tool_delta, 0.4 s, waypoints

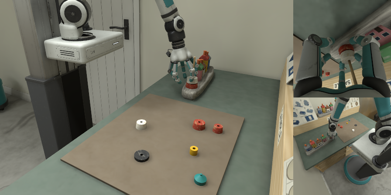R 188 392 1008, 25 96 -12, 87 -28 -40, 73, tips 0 -44 146, 42 -13 147, 27 36 147, -27 36 146, -42 -14 147. Base. Camera 1292, 0 44 90, 100 -1 0

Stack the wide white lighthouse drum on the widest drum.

R500499504500500500485t500500500i500500500m476497494r521498496l500500500 B500500500
